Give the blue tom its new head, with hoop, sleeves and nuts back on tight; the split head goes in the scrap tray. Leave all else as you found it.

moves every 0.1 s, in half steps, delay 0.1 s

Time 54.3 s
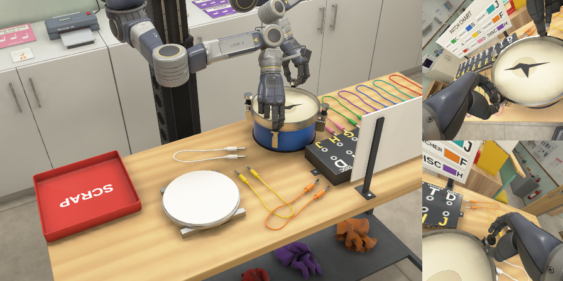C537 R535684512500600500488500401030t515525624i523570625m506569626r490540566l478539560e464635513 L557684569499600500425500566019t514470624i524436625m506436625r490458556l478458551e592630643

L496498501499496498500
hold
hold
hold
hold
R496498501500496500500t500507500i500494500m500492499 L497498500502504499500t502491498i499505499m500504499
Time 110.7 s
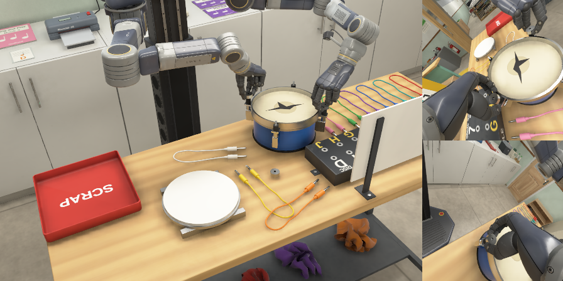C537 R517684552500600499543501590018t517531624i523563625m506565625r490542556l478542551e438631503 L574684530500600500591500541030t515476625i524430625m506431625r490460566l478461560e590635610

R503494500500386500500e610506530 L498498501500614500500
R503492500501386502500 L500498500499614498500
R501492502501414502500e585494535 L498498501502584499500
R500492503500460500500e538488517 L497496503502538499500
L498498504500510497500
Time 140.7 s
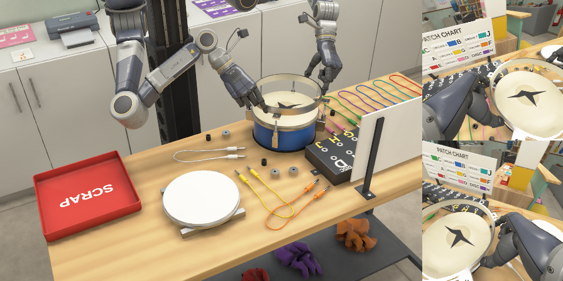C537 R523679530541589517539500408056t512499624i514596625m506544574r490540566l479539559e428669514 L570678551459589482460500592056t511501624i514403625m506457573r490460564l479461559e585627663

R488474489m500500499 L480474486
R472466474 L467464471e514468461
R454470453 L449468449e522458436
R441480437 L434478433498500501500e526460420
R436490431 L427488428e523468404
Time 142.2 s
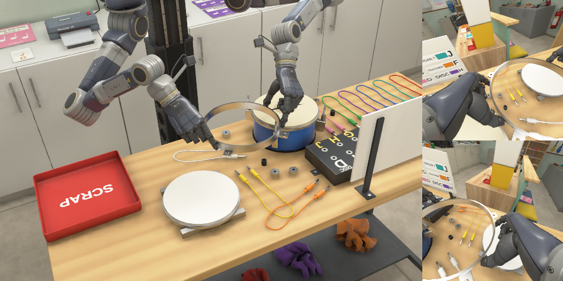C537 R481677483541589518541500409056t512499624i514596625m506544573r490540565l478539558e389673530 L529677504459589482459499591056t512501624i514403625m506457573r490460564l479461559e586622598

R442526436 L433524434e454528413
R442528436500498500500e487496509 L434528433e448528418
R442534439e490500503 L436532434e443528425
R445538439e496504501 L437538438e440532430
R448542442e500502500 L439542441e438532437
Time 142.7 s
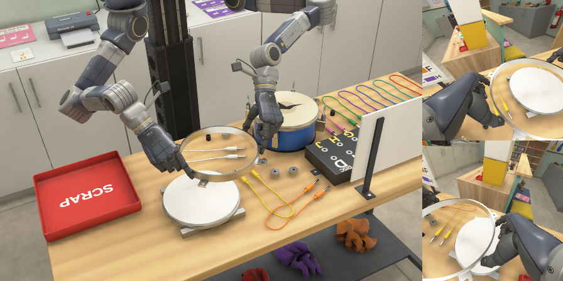C537 R465686465541589519541500409056t512499625i514596625m506544573r490540565l478539558e385673533 L512686486459589482458499591056t512501624i514403625m506457573r490460564l479461559e573629577

R453552448e504506499 L443552446e436538444
R461556457499498498500e508508501 L452556454497498500500e441540456
R477556473e513510502 L467556471e455538470
R490548488 L481546487e471532485
R500526500 L492524497e486516493
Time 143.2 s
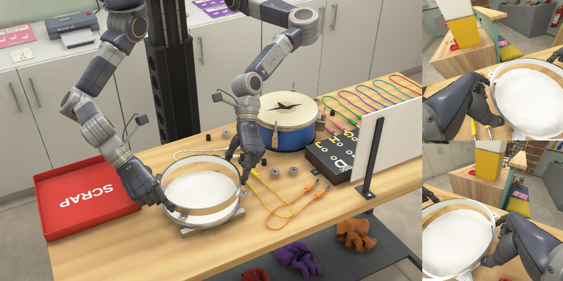C537 R454701452541589519542500409056t512499625i514596625m506544573r490540565l478539558e387675534 L501701474459589481457499590056t512501624i514403625m506457573r490460564l479461559e560638567

R504504505500500500500
hold
hold
R507502505 L498500504
R510506505500498500500 L500504506
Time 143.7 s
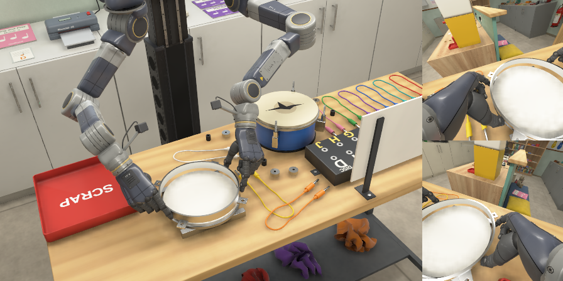C537 R453703452541589519542500409056t512499625i514596625m506544573r490540565l478539558e387676534 L501703474459589481457500590056t512501624i514403625m506457573r490460564l479461559e560639567

R509510508 L500508506
R507512508 L498512504
R505514506 L497514503
R504514505 L496514501498500501500
R504508505 L497508503
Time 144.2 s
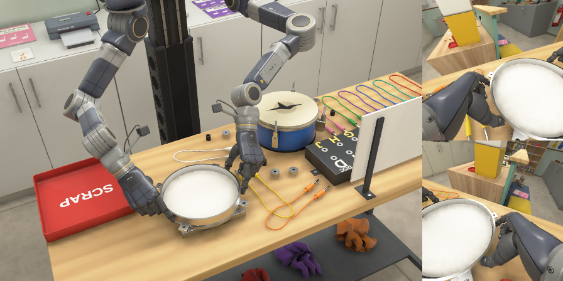C537 R454706452541589519542500409056t512499625i514596625m506544573r490540565l478539558e388677535 L501706474459589481457500590056t512501624i514403625m506457573r490460564l479461559e560641568

R505502506
hold
hold
R500498503 L501498504t503498500i501503501m500500499l500500499
R494498500t503500500i501499501 L505498506t503499500i501502501
R492496499t502498500i501500500m500500501r500500501l501500501 L509498508t503501500i501501500m500500501r500500501l500500501
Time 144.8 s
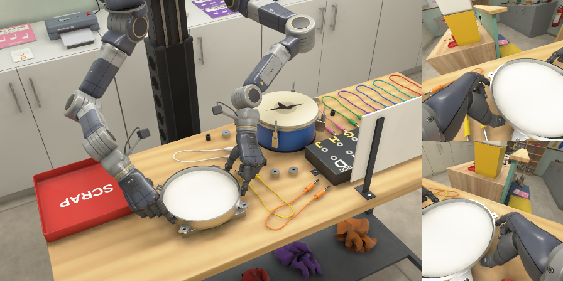C537 R454707452541589519542500409055t513499625i515596625m506544573r490540565l478539558e388677535 L502707474459589480457500590055t513501624i515403625m506457573r490460564l479461558e560642568

R490498498t501497500i500501500m500500502 L511498509t501503500i500499500r500500502
R489498496l500500501 L512498508
R490494498i500501500 L512494508t500502500
R496472501 L508474506e507482502
R502446506 L507448508e511468504
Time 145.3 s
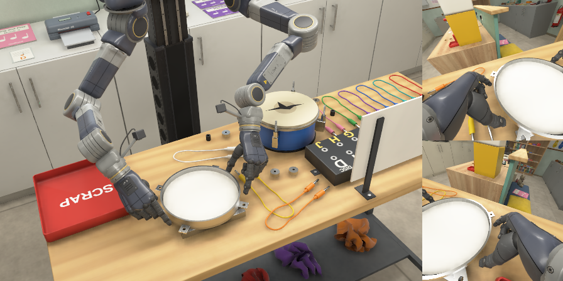C537 R451706451541589519543500409059t515496625i515597625m506544574r490540566l479539560e387676534 L504706476459589480457500590059t515504624i515403625m506457574r490460566l478461559e563640570

R519428526 L521430524e530456516
R538426547e486488496 L539426546
R556434568e491494502 L557434567
R569446580e498498504 L569446578
R576462588502502499500e505508503 L575462584501502502500
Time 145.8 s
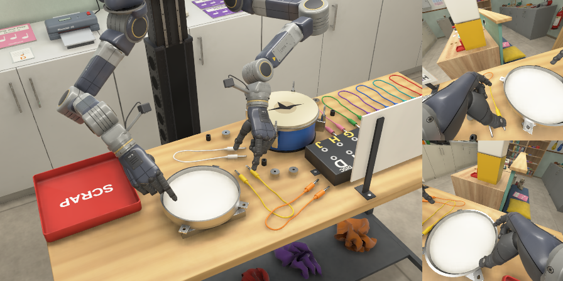C537 R460689461541589519542500409059t515496625i515597625m506544574r490540566l478539560e385673534 L514689486459589480457500590059t515504624i515403625m506457574r490460566l478461559e577629582

R576468588e511508498 L576468585
R577474590e518508493 L576474588
R578478591500500500500e524508488 L577480590500502500500
R578482591e530506480 L577484590
R577486590e536504474 L577486590500502500500
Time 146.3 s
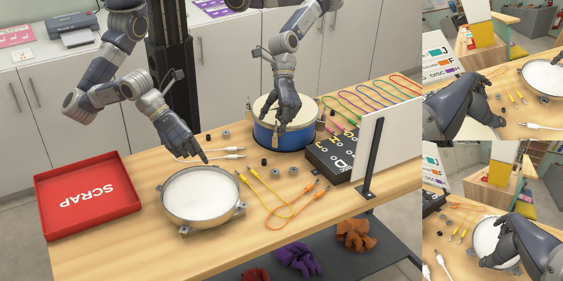C537 R481682485541589518541500409059t515496625i515597625m506544574r490540566l478539560e390676532 L535681510459589480458500591059t515504624i515403625m506457574r490460566l478461559e591622611

R577488590500502500500e546502468 L578488588
R578490591e557500465 L577490587501502502500e505490620
R578490591e567496461 L576492588
R577492590502500499500e577494460 L576494588500502500500
R577494590e588492461 L577494587
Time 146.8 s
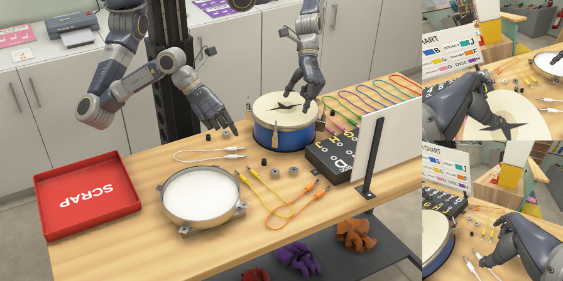C537 R503679510541589518540500409059t515496625i515597625m506544574r490540566l478539560e406675522 L556679534458589481458500591059t515504624i515403625m506457574r490460566l478461559e591619644

R574496586e596490468 L573496585502502499500
R560496573500502500500e587490478 L560498570
R543498553e566492488 L543498550500502500500
R521500527e533496495 L521500527
R504500507 L502500509502502499500
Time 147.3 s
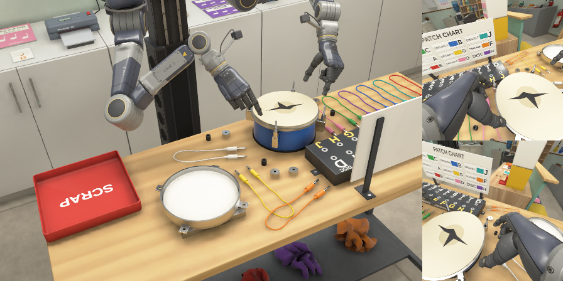C537 R520678529541589518539500408059t515496625i515597625m506544574r490540566l478539560e426673517 L573678552458589481459500591059t515504624i515403625m506457574r490460566l478461559e584625664

hold
L496498498
hold
hold
R498522501t500501500i500498500 L498520501t500498500i500501500
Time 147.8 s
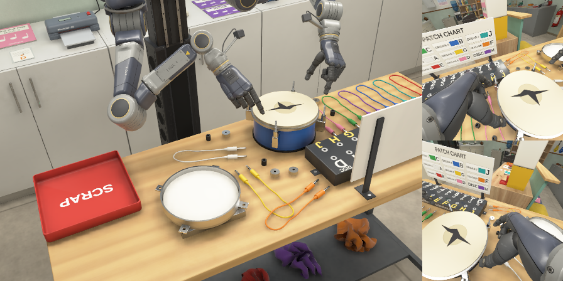C537 R520678529541589518539500408059t515496625i515597625m506544574r490540566l478539560e426673517 L573678552458589482460500592059t515504624i515403625m506457574r490460566l478461559e584625664

R497546500m500500499r500500499l500500499 L497544503m500500499r500500499l501500499
R496560501r499500500l501500500e468532527 L496560501i500501500m500499500r499500500l501500500
R496564501t500501500i500499500l501500500e467530529 L498562501t500499500i500501500m500500499r500500499
R497554500t500502500m500500501r500500501e474524525 L498552501t500498500m500500501r500500501
R498540501t500501500i500498500m500499500r500501500e482518518 L496538501i500501500m501500500r500500499
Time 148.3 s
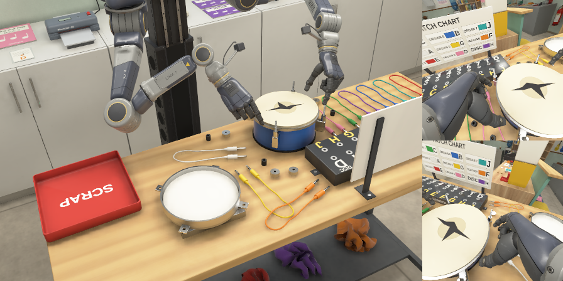C537 R520692529541589518540500408056t515498625i515595625m506544574r490540566l479539559e419680524 L573692552458589482460500592056t515501624i515405626m506456573r490460565l479461559e585633663

R503520503t500501500i500499500m500500501e497508508 L492520499i500501500m500500501r499500500
R507504505i500499500m500500499e507502499 L489506496t500501500r500500501
R508498506i500501500m500501500e513500497 L486498496t500501500r500500501
R511500506e515498495 L486498496
R511500506m500500501 L485498495
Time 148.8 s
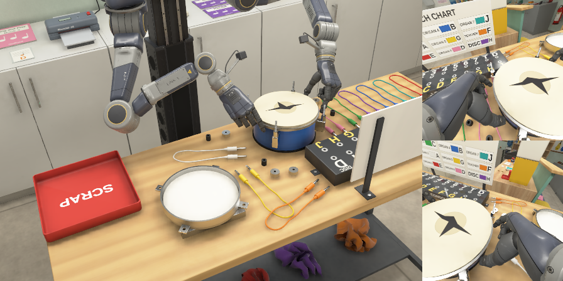C537 R522696530541589518539500408054t515499625i515594625m506544574r490541566l479539559e420681524 L571696551458589482460500592055t515501624i515406626m506456574r490460566l479461559e585634661

R508498506 L486498496
hold
R501496504 L492496499
R500488503t503500500 L492488499t503499500
R500476503 L493476501i502501500
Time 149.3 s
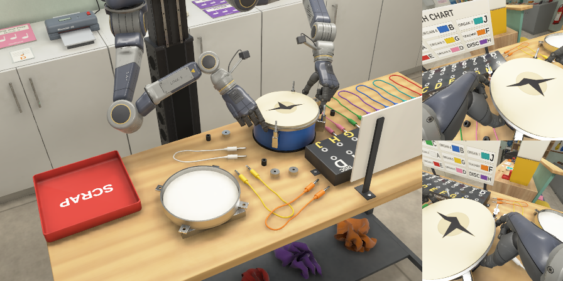C537 R523696530541589518539500408055t513499624i514595625m506544575r490541566l479539559e422681524 L569695551458589482460500592055t513501624i514405625m506456574r490460566l479461559e586633661

R501458504t504501500 L494458500
R501444504 L494444500
R500442503t505501500i502499500e528470474 L493440501t504499501e498470501
R498448504e523470475 L493446501i502501501e500472500
R500466506t505501500 L492466499e500486497
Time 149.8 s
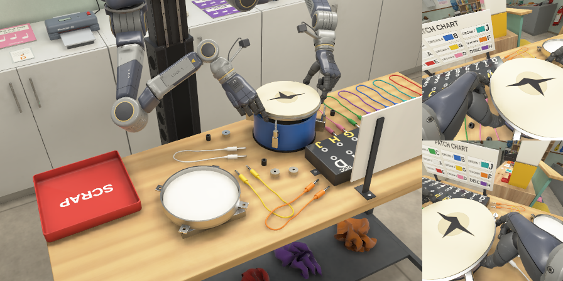C537 R523684530541589518539500408055t514499624i515595625m506544575r490541566l479539559e428675518 L570683551459589482460500591055t514501624i514405625m506456574r490460566l479461559e585626662

Lt504499500i502502501e502494499
Ri502499501 Lt503499500
R500498503 Lt502499500i501502500m500500499r500500499
R496498501t505502501 L487498498t501499500l500500499
R479494494 L471492491m500500498r500500498
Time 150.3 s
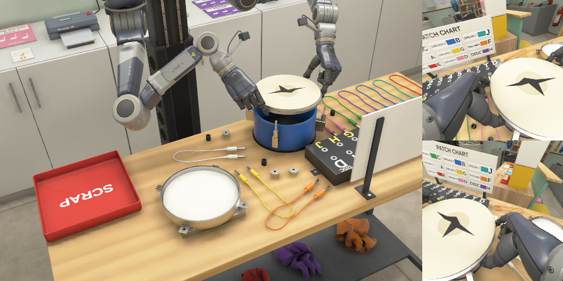C537 R523681530541589518539500408055t515499624i515595625m506544575r490541566l479539559e428674518 L570681551458589482460500591055t514501624i514405625m506456574r490460566l479461559e585625662

R456490485i502498500 L449488481t502498500
R431492475i501498500 L424490470e518464450
R416498470498500501500e413514519 L409496465500502497500
R412502468e407512530 L402500463
R410502466500498503500e406514541 L402500463502500499500
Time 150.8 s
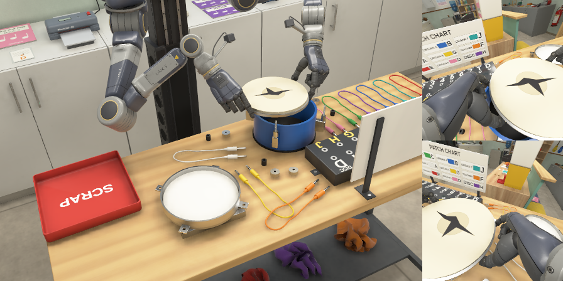C537 R507680524541590517539500408055t516499624i515594625m506544575r490541566l479539559e409677523 L554679544460590483460500592054t513500624i514405625m506456572r490460564l479461558e590617648

R412504468e409514554 L403502464
R413506469498500501500t503503501i501498501e413512561 L403504464499500498500
R413506469498500501500 L403504464
R412506468 L403504464
R412506468500498503500 L403506464502502499500
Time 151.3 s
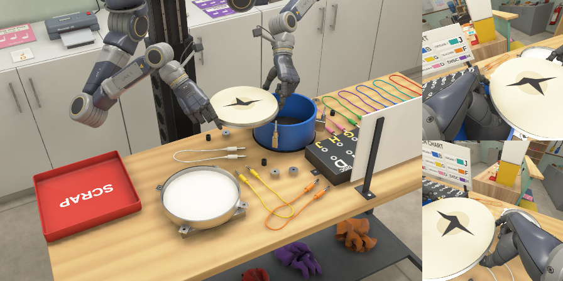C537 R483681514540590516539500408055t515499625i515595626m506544575r490541566l479539559e386681541 L530681534461590483460500591055t513500624i514405625m506456572r490460564l479461558e593624621

R413508469t501501500i500499500m500500499e446500573 L405506463e474524375
R413510469t500501500r500500499l500500499e453498572 L405506463500500497500e463518377
R413510469498500501500m500500498e462496567 L403508464e452518383
R413508469e471496559 L406508465e443518391
R414508468500498503500e476494549 L408508466e437514399
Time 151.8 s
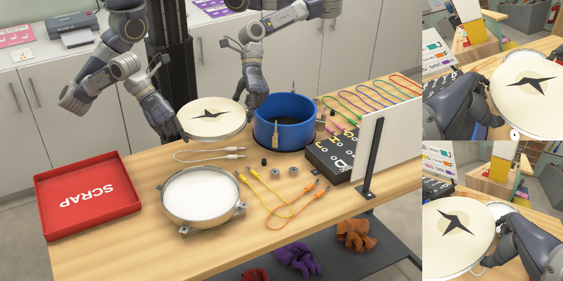C537 R459684504538591516539500408055t513499624i514595625m506544573r490540565l479539559e375681560 L505683524462591484460500592055t513500624i514405625m506456572r490460564l479461558e582630590

R414510468500498503500e483492541 L408510466502500499500e429514405
R414512468e489496536 L406510465e422514412
R413512469498500501500e509516526 L406510465499502498500e418512423
R414510471497500503500e530532511 L408510466499502498500e416510433
R416512469e540536497 L410512466e414510440
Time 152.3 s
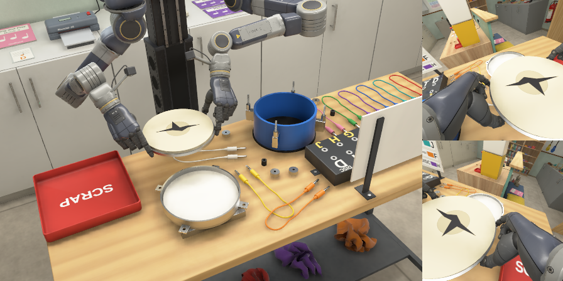C537 R435687494536592515539500408055t513499624i514595625m506544573r490540565l479539558e375683568 L481686514464592485460500592055t513500624i514405625m506456572r490460564l479461558e562633568

R417514468500498503500e537528484 L410512466502500499500e410512448
R417514468500498503500e531520478 L409512465e407512453
R416514470e523512475 L409512465499500498500e406510462
R417516471500498503500e503498479 L409514468499500498500e406510470
R417516471e483484483 L409516468e404512477
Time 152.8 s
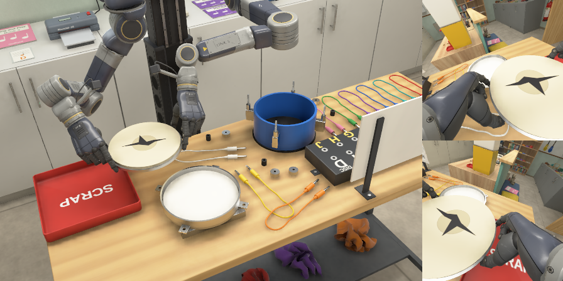C537 R411691484535592515539500408055t513499624i514595625m506544573r490540565l479539558e381687563 L458690504466593485460500592055t513501624i514405625m506456572r490460564l479461558e537635556

R417516471e476476484 L409516468500500500500e402512484
R419518470497498503500e474474482 L410516466e399512489
R419520470e475472480 L410518466500500500500e395512498
R419522470e476468476 L412520468e392514506
R420526468498500504500e479466473 L412524468499502498500e387516516
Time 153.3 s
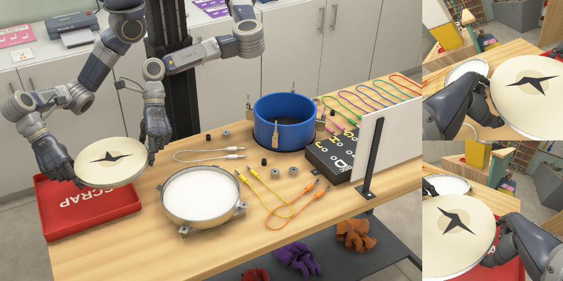C537 R388697475534593514539500408055t514499624i513595625m506544573r490540565l479539558e375680558 L434696494467593486460499591055t512501624i514405625m506456572r490460564l479461558e511638555

R426530472e481468472 L416528470499502498500e382518528
R439534478 L432534476500500500500e397520533
R460534487498498501500 L453534485
R482522494 L475520492
hold
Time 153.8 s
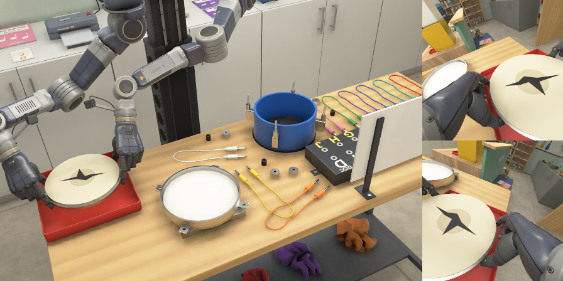C537 R371706468532594514539500408055t513499624i513595625m506544573r490540565l479539558e372674553 L417705487468594487460499592055t512501624i514405625m506456572r490460564l479461558e488643561

hold
hold
R507502505 L500500503
R510506505 L503504503
R510510505 L503508503
